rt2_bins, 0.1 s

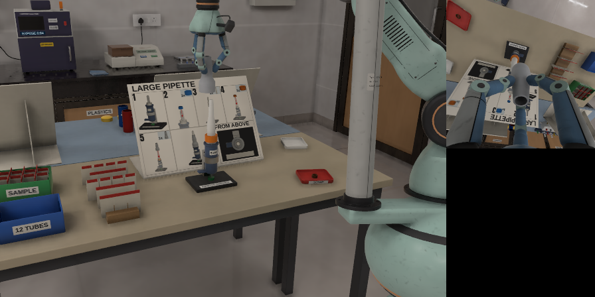R 276 513 353, 0 1 -100, -12 99 1, 23, tips 0 -19 146, 17 10 146, -17 10 146. Base. Camera -902 531 555, 94 -5 -35, -5 -100 1

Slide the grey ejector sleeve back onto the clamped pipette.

0 133 124 127 129 128 159 239 128 128 128 128 128 128 128 128 128 128 128 128
